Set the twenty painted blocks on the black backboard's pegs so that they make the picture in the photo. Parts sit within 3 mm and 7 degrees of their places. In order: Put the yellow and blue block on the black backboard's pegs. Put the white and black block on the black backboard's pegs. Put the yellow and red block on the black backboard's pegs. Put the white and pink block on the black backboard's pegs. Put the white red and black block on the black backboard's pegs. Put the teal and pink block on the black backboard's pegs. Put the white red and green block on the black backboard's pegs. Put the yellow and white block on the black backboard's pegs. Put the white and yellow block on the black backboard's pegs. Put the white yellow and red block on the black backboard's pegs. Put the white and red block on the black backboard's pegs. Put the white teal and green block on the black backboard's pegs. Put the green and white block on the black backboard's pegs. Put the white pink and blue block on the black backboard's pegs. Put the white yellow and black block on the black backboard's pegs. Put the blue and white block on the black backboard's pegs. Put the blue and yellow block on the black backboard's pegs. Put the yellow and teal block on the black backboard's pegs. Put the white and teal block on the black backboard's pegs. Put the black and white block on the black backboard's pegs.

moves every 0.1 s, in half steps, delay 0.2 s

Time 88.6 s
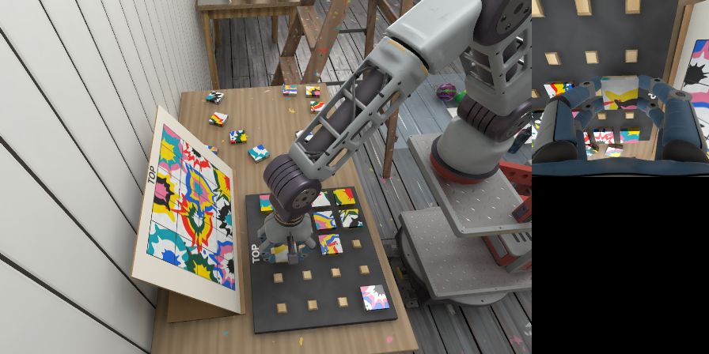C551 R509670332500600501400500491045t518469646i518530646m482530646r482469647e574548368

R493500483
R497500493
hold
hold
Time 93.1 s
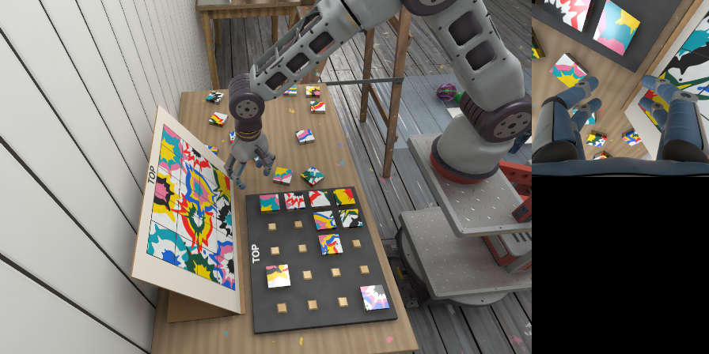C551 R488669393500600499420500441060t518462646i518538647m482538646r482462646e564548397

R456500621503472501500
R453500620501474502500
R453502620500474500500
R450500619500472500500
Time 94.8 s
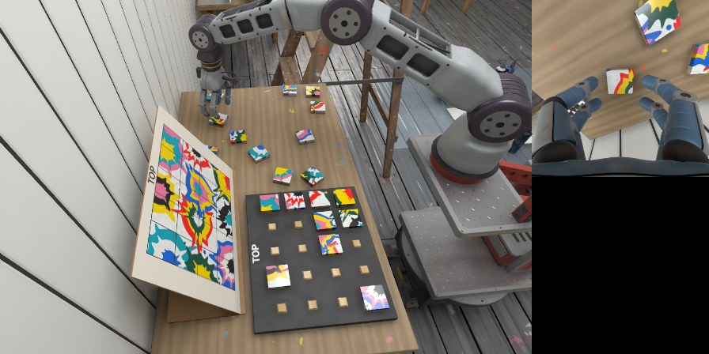C551 R459671463500600500464500407060t518462646i518538647m482538646r482462646e545582435

hold
R498514501
R498528501
R498542501
R498544501
R500542500
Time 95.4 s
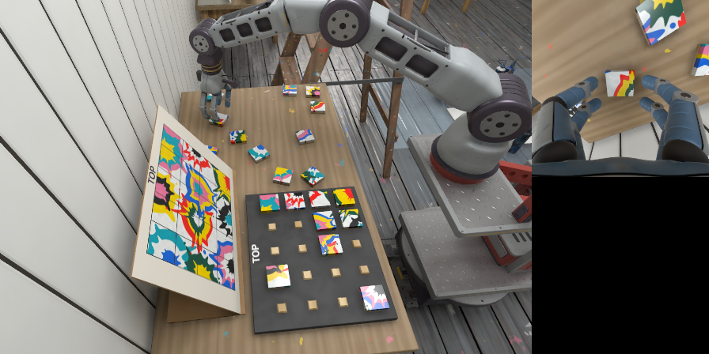C551 R459674463500600500464500407060t518462646i518538647m482538646r482462646e545583435

R500530500
R500516500
R500510500
R500504500
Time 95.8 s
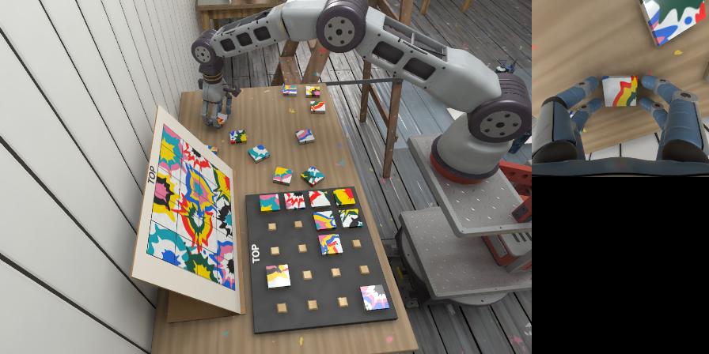C551 R458682463500600500464500407060t518462646i518538647m482538646r482462646e543587435

hold
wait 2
Rt500503500i500496500m500497500r500503500
R500502500t500507500i500493500m500493500r500507500
Rt500510500i500490500m500490500r500510500
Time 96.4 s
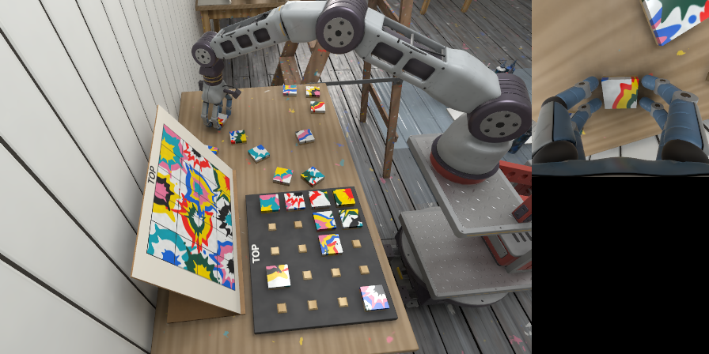C551 R458683463500600500464500407060t518462646i518538647m482538646r482462646e543588435

Rt500511500i500489500m500489500r500511500
R500490500t500501500i500497500m500498500r500502500
R500476500t500504498i500491497m500492498r500507498
R502460495t500508497i500485495m500486496r500513496
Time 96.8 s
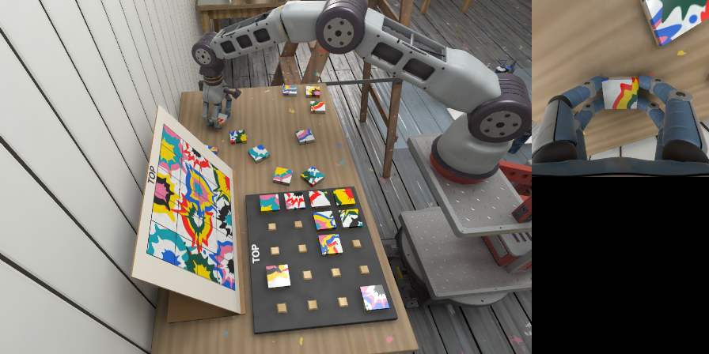C551 R459683464500600500464500407046t518469647i518532647m482531647r482469647e543588435

R508454488500502500500t500510497i500485496m500486496r500515496
R520452468500508500500t500510498i500487497
R532460446499512498500
R545468419499518498500
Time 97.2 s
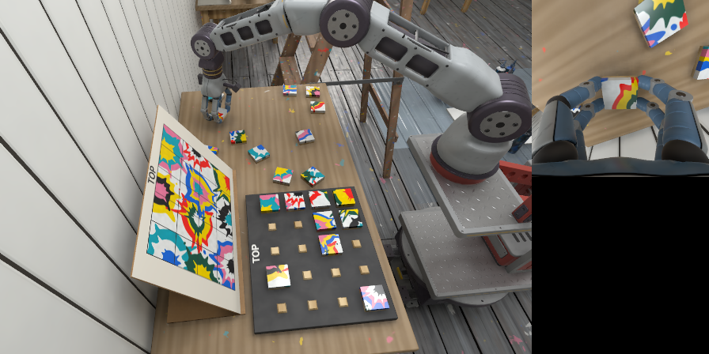C551 R460676462500600500463500407045t518469646i518530646m482530646r482469646e545583434

R558478404500522500500
R566486390500526500500
R570492384499528498500
R571498381499528498500
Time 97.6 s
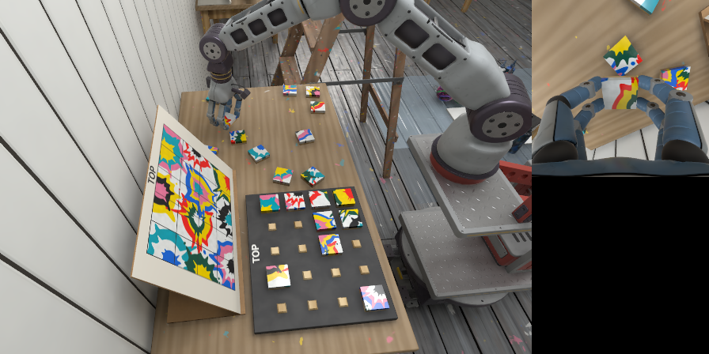C551 R469670445499600500451500413045t518469646i518530646m482530646r482469646e551567426

R571498381499526498500
R571500381499526498500
R571500381497528499500
R571500381498528501500
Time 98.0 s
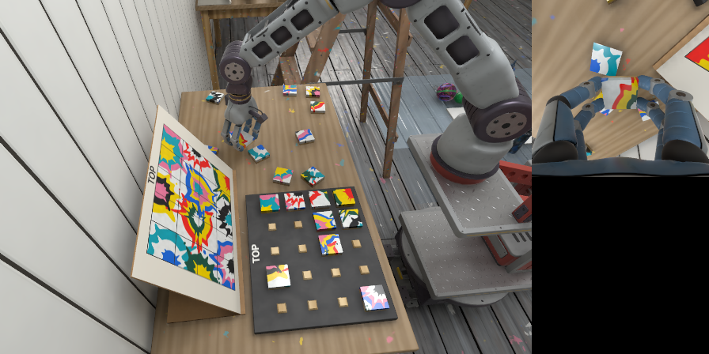C551 R484669421500600501435501424045t518469646i518530646m482530646r482469646e560553414

R571500381499528498500
R570500379499526498500
R571500381497526499500
R571500381497528499500
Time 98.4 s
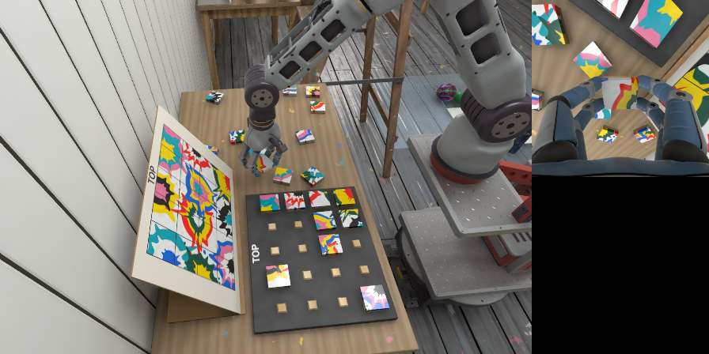C551 R498669396500600501421501439045t518469646i518530646m482530646r482469646e569544401

R571500381499528498500
R571500381500528500500
R571500381498528501500
R569500382497528499500
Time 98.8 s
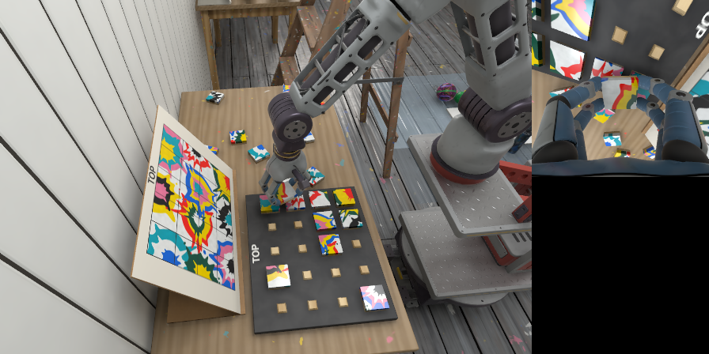C551 R513669372500600501411501455045t518469646i518530646m482530646r482469646e577539390

R569500382497526499500
R568502385499526498500
R566502390499526498500
R557506404497522499500
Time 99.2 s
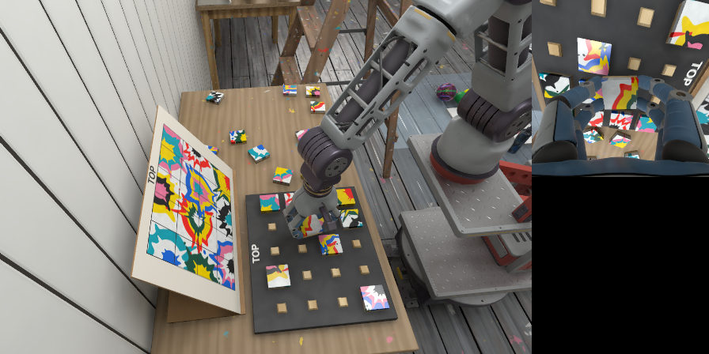C551 R527669347500600501404500473045t518469646i518530646m482530646r482469646e584537378

R548504421497518499500
R534504445497512499500
R520502464500508500500
R509502484500504500500
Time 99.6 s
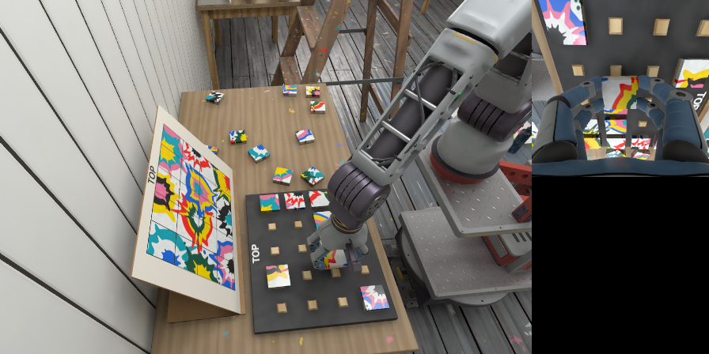C551 R538670329500600501401500488045t518469646i518530646m482530646r482469646e589537368

R503502492
hold
hold
hold
hold
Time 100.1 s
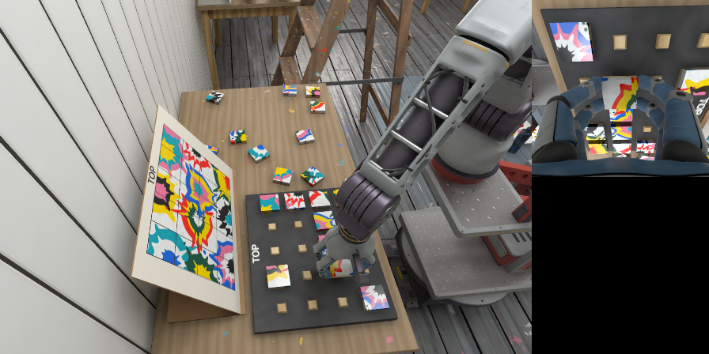C551 R540670325500600500400500490045t518469646i518530646m482530646r482469646e590538366

hold
R500510500
R498520501
R498528501
R498530501
R499526498
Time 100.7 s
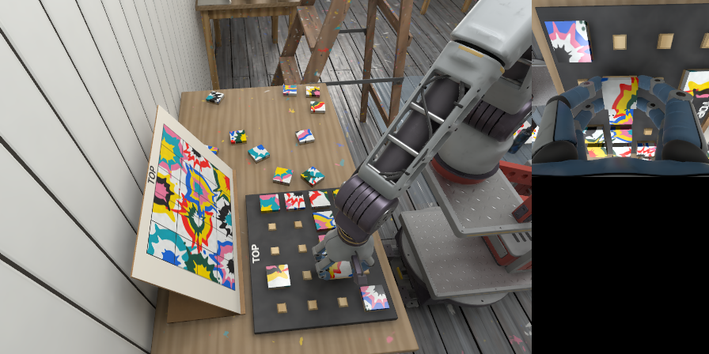C551 R540673326500600500400500490045t518469646i518530646m482530646r482469646e589538365

R500522500
R500514500498502501500
R500512500
R500508500500500500500
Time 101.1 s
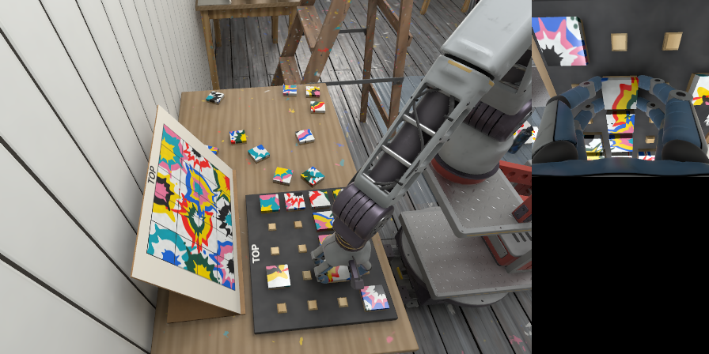C551 R540678326500600500400500490045t518469646i518530646m482530646r482469646e587541363

R500506500
hold
hold
R500504500t500507499i500490498m500490498r500511498
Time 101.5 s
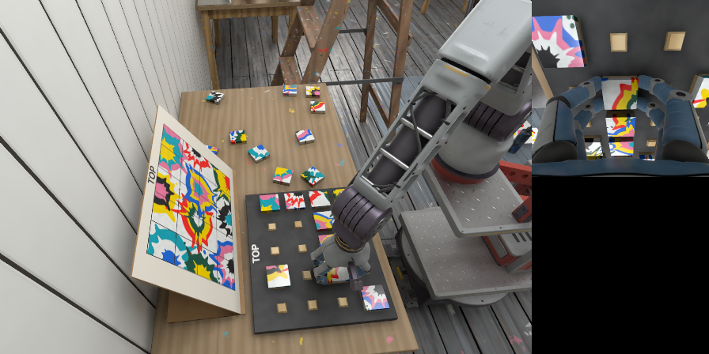C551 R540679325500600500400500491045t518469646i518530646m482530646r482469646e586542362

Rt500502500i500497500m500497500r500504500
Rt500499500i500501500m500501500r500499500
R500502500
Rt500499500i500501500
R500496500m500501500r500499500
R500486500t500497500i500503500m500503500r500497500
R501474502t500495500i500505500m500506500r500494500
R500468506i500505500r500496500
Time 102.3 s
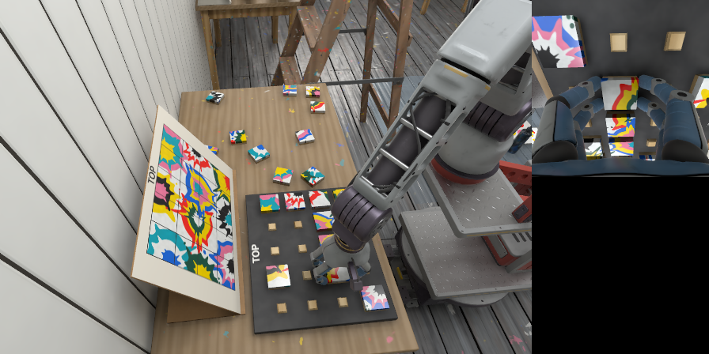C551 R540679325500600500400500491049t518467646i518532647m482532646r482467646e586542362

R499468513
R501472534
R502476559500502500500
R502480587500504500500
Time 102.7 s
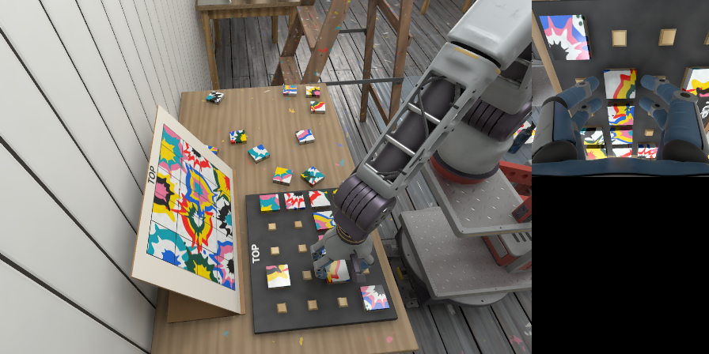C551 R540673327500600500400500491059t518462646i518537646m482537646r482463646e589539365

R502486609500504500500
R504492623
R504496630502504499500
R503500632502504499500
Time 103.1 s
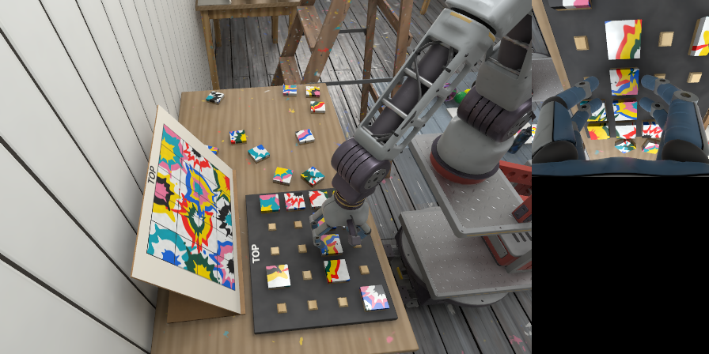C551 R540669346500600499400500493059t518462646i518537646m482538646r482463646e592533375

R503500632503504501500
R503500632503504501500
R505500631
R503502632502504499500
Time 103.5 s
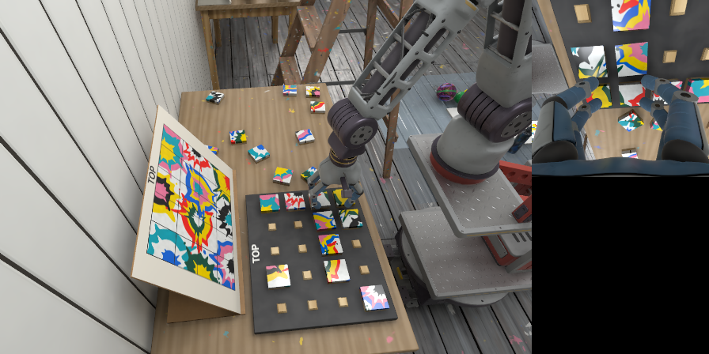C551 R541669373500600500400500495059t518462646i518537646m482538646r482463646e594529389

R504500634502504499500
R504500634502504499500
R503500632503504501500
R503500632503504501500
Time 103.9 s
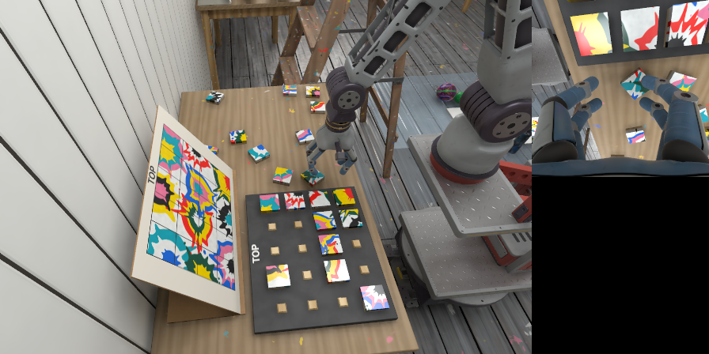C551 R542669400500600499400500498059t518462646i518537646m482538646r482463646e595527401

R501500633503504501500
R501500633502504499500
R503500632502504499500
R504500634502504499500
